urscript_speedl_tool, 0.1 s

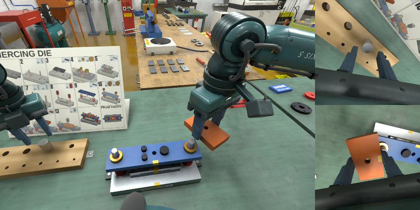R 120 270 234, 1 100 0, -84 0 -55, 56. L -348 336 260, -1 100 1, 79 0 61, 42. Base. Head -8 40. Camera 426, 0 64 77, 100 0 0

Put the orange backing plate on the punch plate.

speedl(in_tool([-0.102, 0.119, -0.019, 0.00, 0.01, -1.23]), a=5) # right
rq_move(149) # right
speedl(in_tool([0.000, 0.000, 0.000, 0.00, 0.00, 0.00]), a=5) # left
rq_move(159) # left
set_base([0.000, 0.000, 0.00])
set_head([0.00, 0.00])
